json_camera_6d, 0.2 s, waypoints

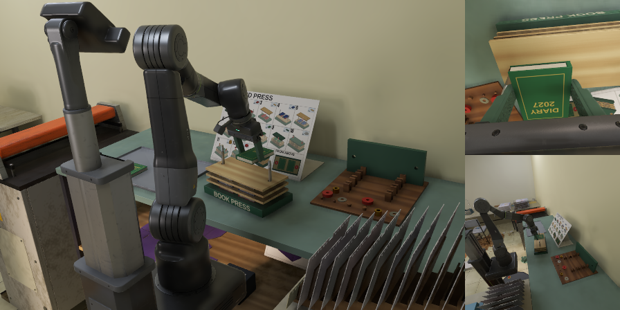R 60 -3 1503, 25 81 53, -69 -23 68, 73. Base. Camera 760, -7 -92 -39
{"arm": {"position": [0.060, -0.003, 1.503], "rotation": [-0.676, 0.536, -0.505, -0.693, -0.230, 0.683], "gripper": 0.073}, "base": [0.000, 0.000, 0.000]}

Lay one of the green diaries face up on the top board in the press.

{"arm": {"position": [0.063, 0.023, 1.514], "rotation": [-0.676, 0.537, -0.504, -0.693, -0.230, 0.683], "gripper": 0.063}, "base": [0.000, 0.000, 0.000]}
